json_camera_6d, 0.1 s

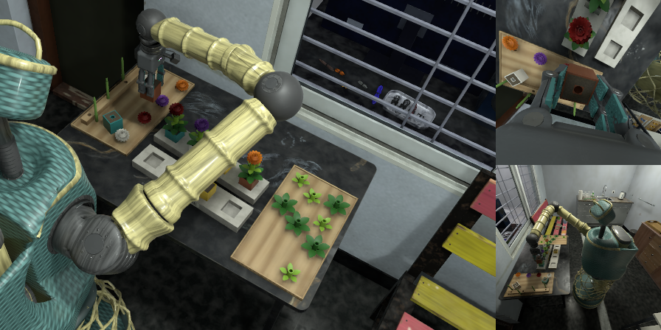R -303 -252 1666, -15 61 78, -39 69 -61, 48. Base. Camera 1428, 15 -62 -77
{"arm": {"position": [-0.303, -0.252, 1.666], "rotation": [0.907, 0.399, -0.133, -0.392, 0.685, -0.614], "gripper": 0.048}, "base": [0.000, 0.000, 0.000]}

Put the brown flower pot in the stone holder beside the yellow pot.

{"arm": {"position": [-0.267, -0.218, 1.650], "rotation": [0.902, 0.406, -0.147, -0.404, 0.675, -0.618], "gripper": 0.038}, "base": [0.000, 0.000, -0.001]}
